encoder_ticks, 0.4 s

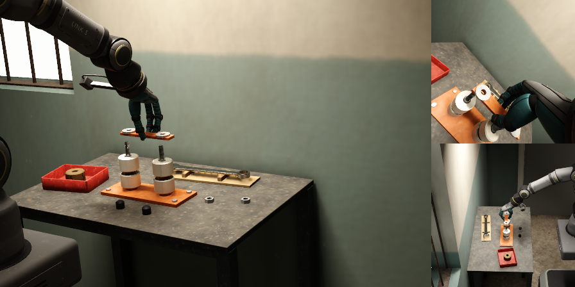R joints 5 6 1 117 8 20 -12, 506 -9 940, 0 0 -100, 100 2 0, 18, tips 13 24 104, 20 55 105, 6 54 105. Torso joints 493. Base. Camera -609 -860 1319, 82 50 -28, 51 -86 -6
2108,2120,2064,3380,2137,2273,1917,18,13,24,104,20,55,105,6,54,105,493,0,0,2048

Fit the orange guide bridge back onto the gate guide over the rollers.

2075,2125,2053,3395,2081,2250,2004,3,13,35,101,19,49,103,5,49,103,493,0,0,2048
